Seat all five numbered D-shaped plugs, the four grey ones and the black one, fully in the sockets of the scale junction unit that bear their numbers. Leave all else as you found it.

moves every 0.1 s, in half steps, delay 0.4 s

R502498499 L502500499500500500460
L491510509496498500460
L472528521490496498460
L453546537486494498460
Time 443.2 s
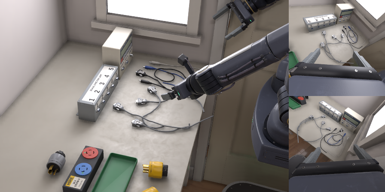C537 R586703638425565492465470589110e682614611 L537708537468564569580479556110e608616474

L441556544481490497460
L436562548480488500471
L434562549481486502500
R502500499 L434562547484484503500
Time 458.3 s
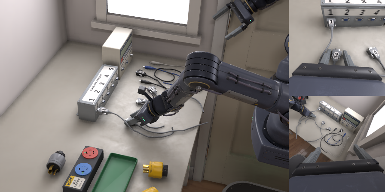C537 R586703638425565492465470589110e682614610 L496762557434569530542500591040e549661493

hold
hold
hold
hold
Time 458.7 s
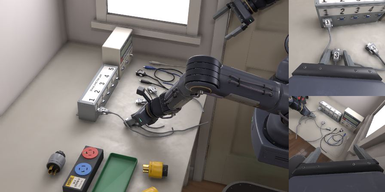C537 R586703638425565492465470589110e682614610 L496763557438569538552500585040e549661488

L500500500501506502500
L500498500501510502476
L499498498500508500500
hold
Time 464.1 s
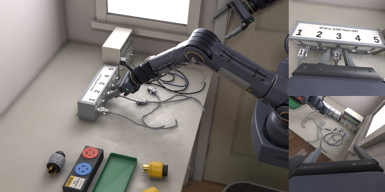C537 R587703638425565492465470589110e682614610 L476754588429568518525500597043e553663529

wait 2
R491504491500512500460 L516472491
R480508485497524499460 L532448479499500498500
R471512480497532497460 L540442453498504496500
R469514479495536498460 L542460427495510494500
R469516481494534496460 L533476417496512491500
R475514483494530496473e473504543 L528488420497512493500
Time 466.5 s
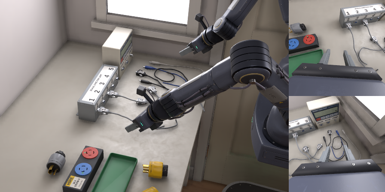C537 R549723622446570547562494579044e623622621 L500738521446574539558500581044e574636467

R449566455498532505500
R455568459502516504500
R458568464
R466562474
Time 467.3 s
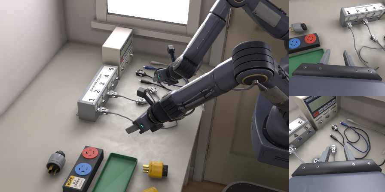C537 R525748605466567566589500546044e587650600 L500738520446574539559500581044e575636466

R503498501500498500500
hold
hold
R503496503 L502498504
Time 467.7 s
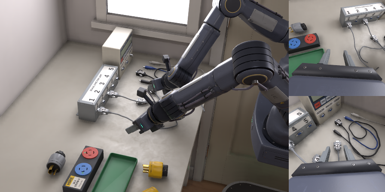C537 R521755603465567566588500547044e583657597 L500738520446574539559500581044e575636466

hold
R503498503
hold
hold
R493518519
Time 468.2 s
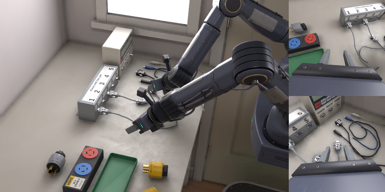C537 R521754603465567566588500547044e583656597 L500738520446574539559500581044e575636466

R485538535
R483544540
R487532530
R494516516
hold
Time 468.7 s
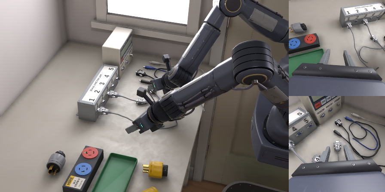C537 R521755604465567566588500548044e583657598 L500738520446574539559500581044e575636466

hold
R503498501500500500473
hold
hold
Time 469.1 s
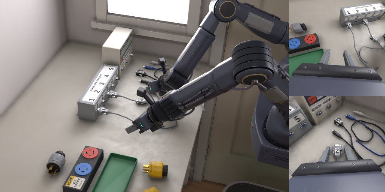C537 R518763611465567566588500547044e581663600 L500738520446574539559500581044e575636466

hold
hold
hold
hold
hold
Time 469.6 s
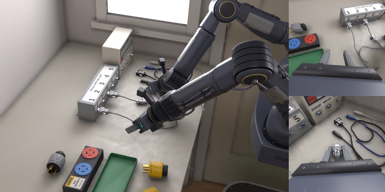C537 R518763611465567566588500547031e581663600 L500738520446574539559500581044e575636466

R511470504498496501500
R519444507498490501500
R531430510498484501500
R541440512500480500500
R538456511499474498500
R532474508499468498500
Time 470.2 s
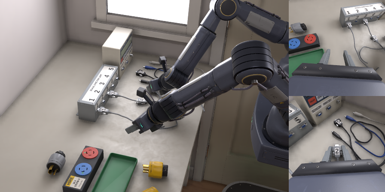C537 R519759611463567565587500549031e581661601 L500738520446574539559500581044e575636466

R533484505498466496500
R538486503498466496500
R542488505498464496500
R542490505497464497500
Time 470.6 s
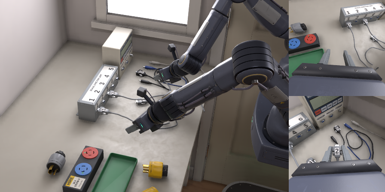C537 R525749613455567559580500560031e590647607 L500738520446574539559500581044e575636466

R542490505497464497500
R541488504497466497500
R541490504499468498500
R538490503499470498500
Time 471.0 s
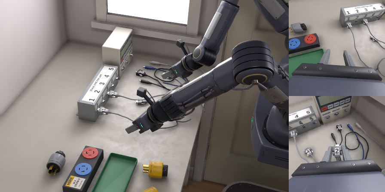C537 R534746614442569543559499581031e597639613 L500738520446574539559500581044e575636466

R532492503497474499500
R525494502497480499500
R516496502499488498500
hold
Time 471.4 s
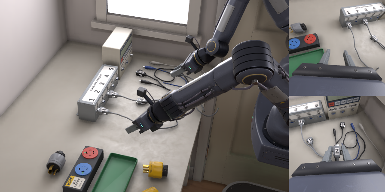C537 R542744614435571527538500592031e606633622 L500738520446574539559500581044e575636466

hold
hold
hold
hold
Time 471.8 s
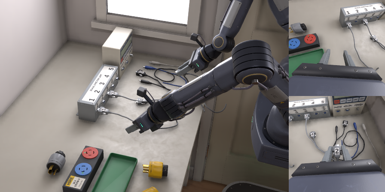C537 R546743614433572518526500596031e612631628 L500738520446574539559500581044e575636466

hold
hold
L503498501
hold
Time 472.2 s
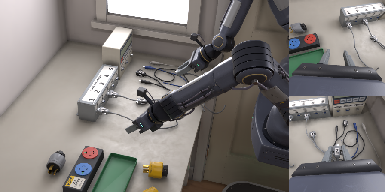C537 R546743614433572518527500596031e612631628 L500738520446574539559500581044e575636466

hold
hold
hold
hold
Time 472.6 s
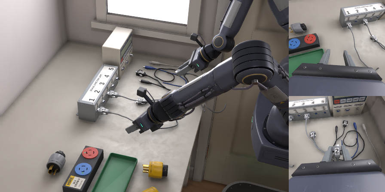C537 R546743614433572518527500596031e612631628 L500738520446574539559500581044e575636466

R499498498
R477494484
R455490468499500498500
R433486453
R423484447498500496500e467502431
R417486443e465506426
R416488439499498498500
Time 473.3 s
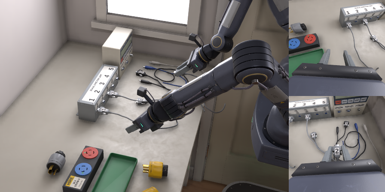C537 R543742612433572518527500596031e612631627 L500738520446574539559500581044e575636466

R417494441501498502500
R417500441500500504500
R417506443501500506500
R416506444501500506500
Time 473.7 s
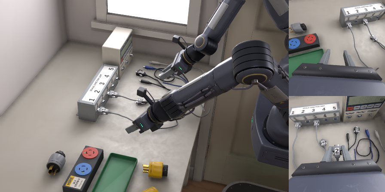C537 R526740601435574518527500596031e605632614 L500738520446574539559500581044e575636466

R416506444502500505500
R415506442501500506500
R417510441501500508500
R418514449501500508500
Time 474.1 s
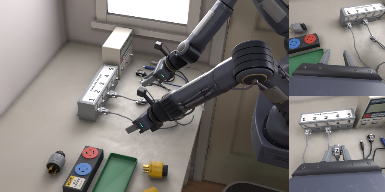C537 R508741589433572518526500597031e596638602 L500738520446574539559500581044e575636466

R427528465501500506500
R435542483500500504500
R453548499500500504500
R468544506502500504500
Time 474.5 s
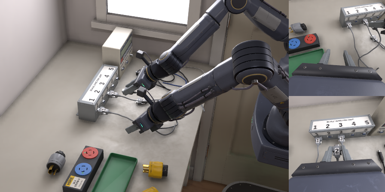C537 R490743577430569519526500596031e587650594 L500738520446574539559500581044e575636466

R485524507
R496508506
hold
hold
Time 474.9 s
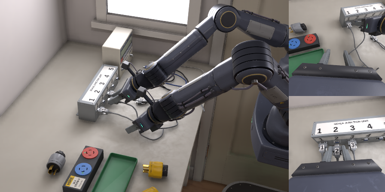C537 R477752573429567519526500596031e579667589 L500738520446574539559500581044e575636466

R500500504
R496500506
R494500507
R492498506
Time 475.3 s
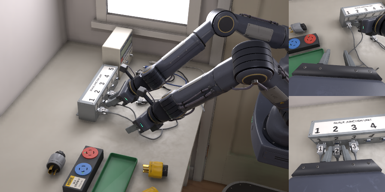C537 R476754574428567520526500596031e578671589 L500738520446574539559500581044e575636466

R489498505
R485498507
R479498507
R474498510 L501500502
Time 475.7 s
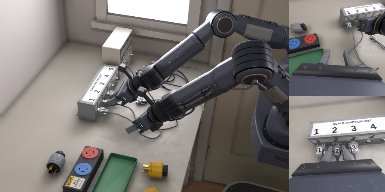C537 R475754575428567520526500596031e578672589 L500738520446574539559500581044e575636466

hold
hold
R494498507
R505498502
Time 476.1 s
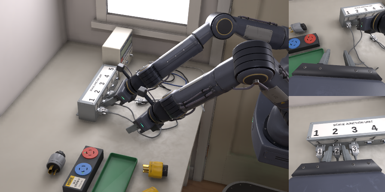C537 R473754575429568520527499596031e577675590 L501738520446574539559500581044e575636466

R508498503
hold
R505498502
L504498500
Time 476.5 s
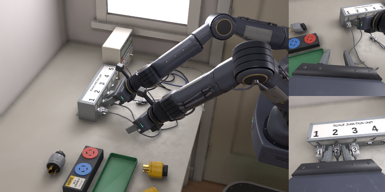C537 R473754575429568520527500596031e577676590 L500738520446574539559500581044e574636466

R505498502500500500513
hold
R503498503
hold
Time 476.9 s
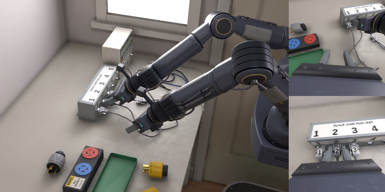C537 R473755575428567520526500596031e577674590 L500738520446574539559500581044e575636466

L503498501
hold
L503498501
hold
hold
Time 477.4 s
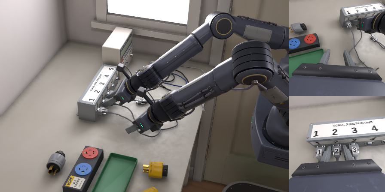C537 R473755575428567520526500596044e577674590 L500738520446574539559500581044e575636466

R519474498
R535452500498498501500
R554446509498490501500e529412516
R569464526497482499506
R581480543497476497500
R587496553498474496500
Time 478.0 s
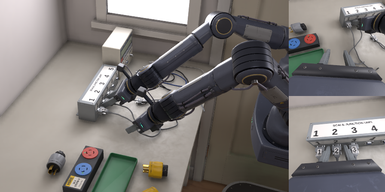C537 R474753575428567520526500596044e578672590 L500738520446574539559500581044e575636466

R588504555500474496500
R589508557501476497500
R578518551500480500500
R563528542502486504500
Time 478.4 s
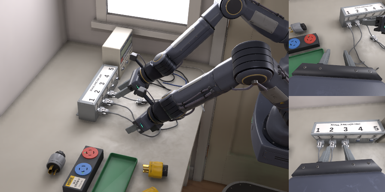C537 R486745579426567510515502599048e585653595 L500738520446574539559500581044e575636466

R545538528
R529540516
R514528507
hold
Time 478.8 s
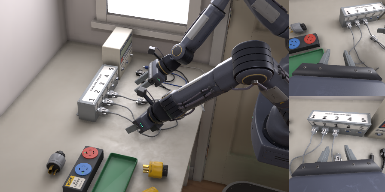C537 R503747590427568498499501600050e592647616 L500738520446574539559500581044e575636466

hold
hold
R487514499
R474528496500502500500
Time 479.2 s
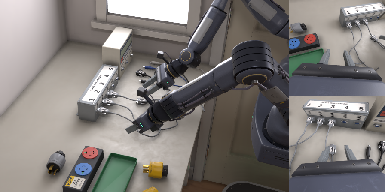C537 R510754594426567497496500600050e592653627 L500738520446574539559500581044e575636466

R476528480
R487516466
R498514470
R502518484
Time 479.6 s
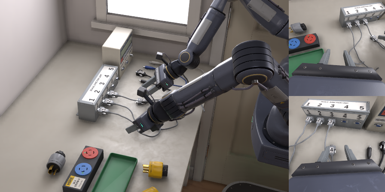C537 R508756594426567497496500600050e591654627 L500738520446574539559500581044e575636466

R503518497
R503514501
hold
hold
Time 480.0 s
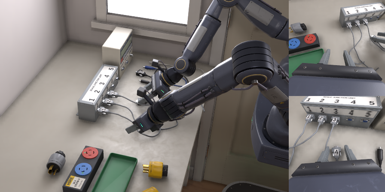C537 R505761588426567498497500600050e587659622 L500738520446574539559500581044e575636466

hold
hold
R503498501500500500467
R501498502500498500500
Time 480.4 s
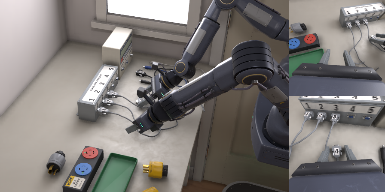C537 R505763588426567497497500600050e585662622 L500738520446574539559500581044e575636466

hold
hold
hold
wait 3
R513476518
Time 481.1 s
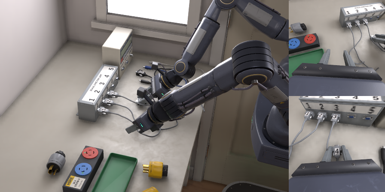C537 R505763588426567497496500600031e586662623 L500738520446574539559500581044e575636466

R524452540502502499500
R536436556504506489500
R541440556505510478500
R532458536495516474500
R518480516485520476500e513442382 L503500501500500500504
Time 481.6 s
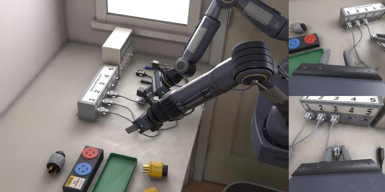C537 R506760591426567497496500600031e586661624 L500738520446574539559500581044e575636466

R510496502480520480500 L506500513506498493500
R504492498477518484500 L511500524510496487500
R505488498475516489500 L516498535514494483500
R506488499471514493500 L519500542519494478500
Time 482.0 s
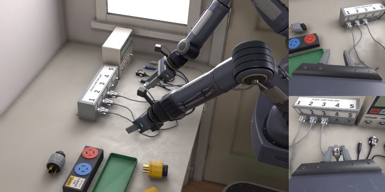C537 R513750600436577502505501600031e595643617 L500738520446574539559500581044e575636466

R508494503467514495500 L521500552523494472500
R507494501465514500500 L523500556524494471500
R505492496464512507500 L522500554525494473500
R503490497466512513500 L524500553526494475500
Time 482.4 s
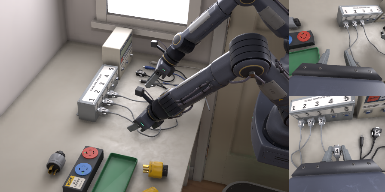C537 R514749599444583496517517597031e595639589 L502738525452576544556488582048e574634472

R503488497467512515500 L522498554529494476500
R503488497468512517500 L522498554530494478500
R503490497469514518500 L521498552530494478500
R501490497470516520500 L520496555530494480500
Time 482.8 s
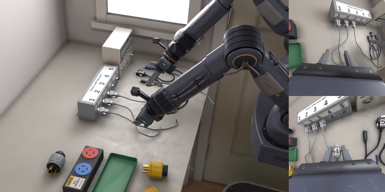C537 R514748599441578480525541588031e596638601 L507739536465576555547463580048e571633480

R500490500470516520500 L520496555530492480500
R500490500471516518500 L519496553531490482500
R500488500471516518500 L517496554532490483500
R500488500471518518500 L517496554532488483500
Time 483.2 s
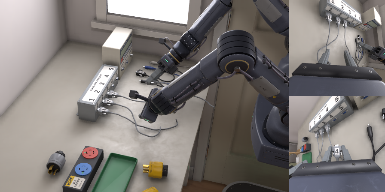C537 R515746598430565470527562573031e596640612 L511739547475568569535440572048e567637480

R502490499468518517500 L517494554532488483500e474552470
R502490499469518514500 L518494551530486484500
R503488501468516512500e487524515 L516496550530484484500
R502490499467516510500 L516494550530484484500
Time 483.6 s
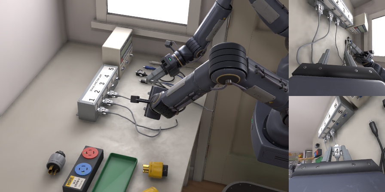C537 R514744598419548468525580555031e594643614 L514738558478554581521422558048e562644476

R503490501467516508500 L516494550528484485500
R504490500464514507500 L517494552529484482500
R504490500466512507500 L515496548528484483500
R504492498467510504500 L513496544526484484500
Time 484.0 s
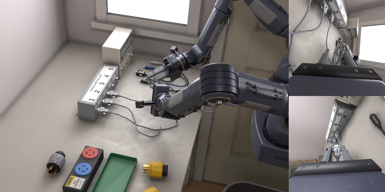C537 R514742598411533469522592533031e592647617 L517738569474539589506409541048e557655471

R504492498470508502500 L514496540522488486500
R504494500475506503500 L510496533518492487500
R504496500484506503500 L508498523514494492500
L504498509
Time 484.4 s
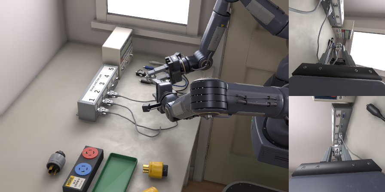C537 R514740598407522472520597510031e590652622 L520737578469526591492403524048e552666471

R502496499498500501500
hold
hold
hold
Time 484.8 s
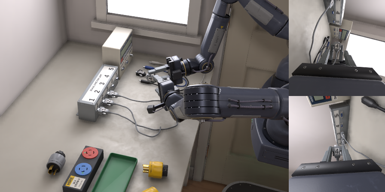C537 R515739598405515474518598491031e590655626 L522737585464516592481402510048e548673474

hold
L495502522501500502500
L488504541502500504500
L485506550502500504500
L486504541502500504500
L494502525
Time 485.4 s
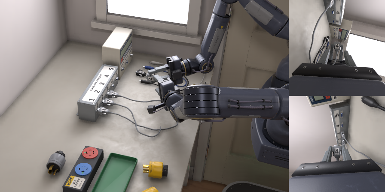C537 R515739597405515473518598491031e590656626 L522736585464516592481402510048e548674474

hold
L503498501
L502498499500500500469
hold
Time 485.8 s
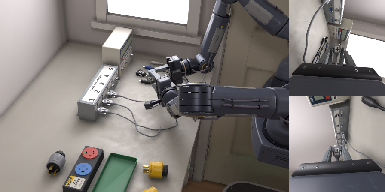C537 R515739598405515473518598491031e590655626 L519738593464514592483402509048e545677481

hold
hold
hold
hold
hold
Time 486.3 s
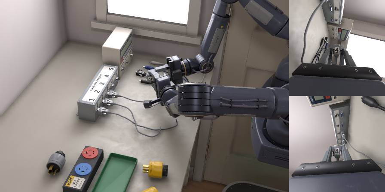C537 R515739597405515473518598491031e590655626 L518738595464514592484402508048e545678482

hold
R502498499500500500513
hold
R503498501
L503498501
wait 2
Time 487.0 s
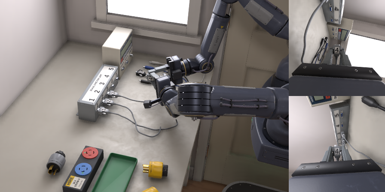C537 R515739597405515473518598491031e590655626 L518738595464514592484402508028e545678482

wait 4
R501498497
hold
hold
hold
R529496520e508494507 L498502495495504502500
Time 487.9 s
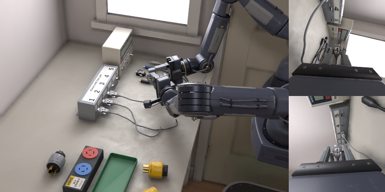C537 R515739598405515473518598491044e590655626 L518738595464514592484402508028e545678482

R552492538501500497500 L494504487487506506500
R546492545508496490500 L493506490478512510500
R523494538516492482500 L497506499472520510500
R507498530524490476500 L495508504469522509500
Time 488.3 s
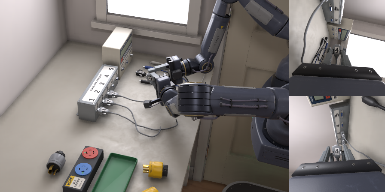C537 R515739597405515473518598491044e590655626 L518738595464514592484402508028e545678482

R504500523528488474500 L493510503468520508500
R502502519529486476500 L489510505467516508500
R501506522529486476500 L485512507465514509500
R500506524530486478500 L484512507466510511500
